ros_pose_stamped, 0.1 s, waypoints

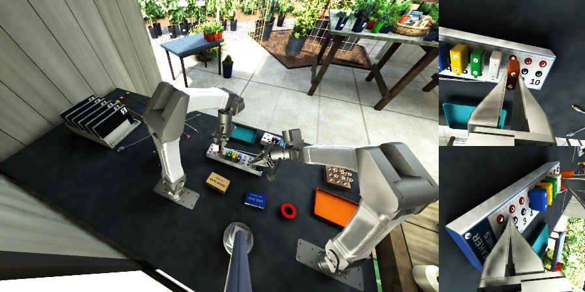R 308 39 43, 0 81 -59, 0 59 81, 0. L 304 199 73, -1 1 -100, -1 100 1, 13. Camera -91 30 639, 57 25 -79, 40 -92 0
right_pose: {position: {x: 0.3080, y: 0.0394, z: 0.0433}, orientation: {x: 0.001, y: 0.892, z: 0.451, w: 0.002}}
right_gripper: {position: 0.0000}
left_pose: {position: {x: 0.3044, y: 0.1989, z: 0.0734}, orientation: {x: 0.005, y: -1.000, z: -0.003, w: 0.004}}
left_gripper: {position: 0.0131}

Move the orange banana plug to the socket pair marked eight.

right_pose: {position: {x: 0.3073, y: 0.0381, z: 0.0436}, orientation: {x: 0.003, y: 0.896, z: 0.445, w: 0.000}}
left_pose: {position: {x: 0.3047, y: 0.1985, z: 0.0712}, orientation: {x: 0.005, y: -1.000, z: -0.004, w: 0.003}}
left_gripper: {position: 0.0033}
